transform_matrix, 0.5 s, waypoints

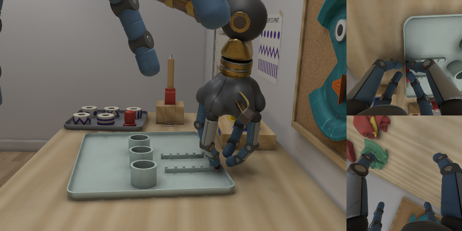R 659 -337 270, 33 -17 -93, 18 98 -11, 195, tips 0 -110 179, 109 0 179, 0 109 179, -109 0 179. L 724 142 34, -11 20 -97, -44 -89 -14, 26, tips 0 22 179, 22 0 179, 0 -23 179, -23 0 179. Base. Camera 800 -608 296, -23 94 -24, 97 24 2
right matrix: -0.926 0.182 0.331 0.659 0.131 0.977 -0.169 -0.337 -0.354 -0.113 -0.928 0.270; gripper: 0.195; thumb: 0.000 -0.110 0.179; index: 0.109 0.000 0.179; middle: 0.000 0.109 0.179; ring: -0.109 0.000 0.179
left matrix: 0.893 -0.437 -0.107 0.724 -0.411 -0.889 0.201 0.142 -0.183 -0.136 -0.974 0.034; gripper: 0.026; thumb: 0.000 0.022 0.179; index: 0.022 0.000 0.179; middle: 0.000 -0.023 0.179; ring: -0.023 0.000 0.179
base: 0.000 0.000 0.000

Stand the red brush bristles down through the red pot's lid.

right matrix: -0.926 0.182 0.331 0.660 0.131 0.977 -0.169 -0.337 -0.354 -0.113 -0.928 0.270
left matrix: 0.934 -0.336 -0.120 0.728 -0.307 -0.928 0.210 0.138 -0.182 -0.159 -0.970 0.034; gripper: 0.027; thumb: 0.000 0.023 0.179; index: 0.023 0.000 0.179; middle: 0.000 -0.022 0.178
